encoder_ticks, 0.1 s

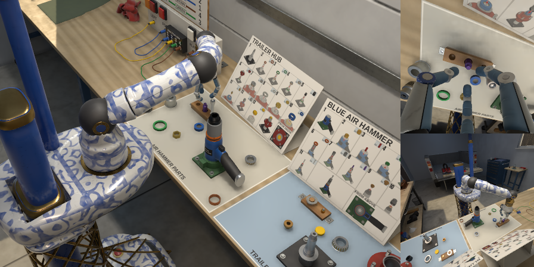R joints 18 73 67 83 111 -70 -21, 577 176 110, 1 1 -100, -19 -98 -1, 38, tips 0 -27 147, 24 13 147, -23 13 146. Torso joints 590. Base. Camera -284 -983 1231, 43 59 -68, 81 -58 0
2254,2875,2809,2990,3314,1256,1804,38,0,-27,147,24,13,147,-23,13,146,590,0,0,2048

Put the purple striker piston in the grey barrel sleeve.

2253,2879,2805,2990,3311,1260,1805,38,0,-27,146,24,14,146,-23,14,146,590,0,0,2048
